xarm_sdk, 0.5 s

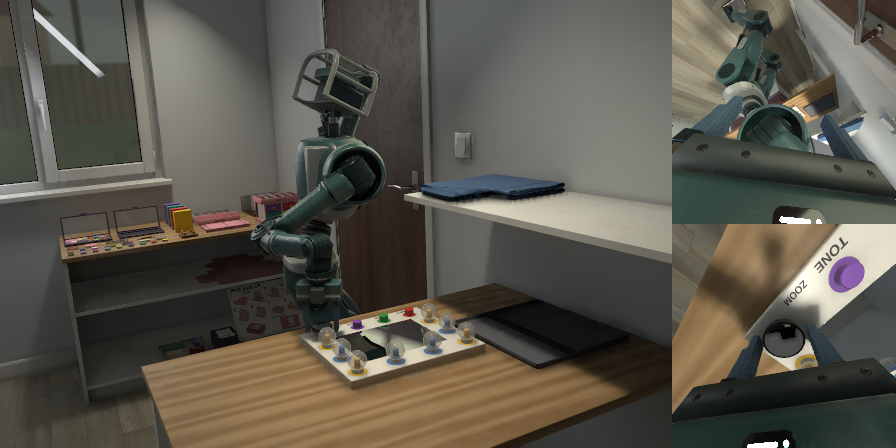R -103 -480 48, -1 0 -100, 95 -30 -1, 62. L 101 362 417, 14 -57 -81, 84 -37 40, 110. Base. Camera -255 -1894 618, 14 97 -21, 99 -15 -6
right.set_servo_cartesian([-103.0, -480.3, 48.0, -179.7, 0.3, 72.2])
right.set_gripper_position(482)
left.set_servo_cartesian([101.4, 361.8, 417.4, 153.9, 25.1, 54.6])
left.set_gripper_position(850)
base.move(0.0, 0.0, 0.0)

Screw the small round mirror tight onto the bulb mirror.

right.set_servo_cartesian([-103.2, -480.5, 48.4, -179.6, 0.4, 72.9])
right.set_gripper_position(389)
left.set_servo_cartesian([101.3, 361.9, 417.6, 153.9, 25.1, 54.6])
base.move(0.1, 0.1, 0.0)
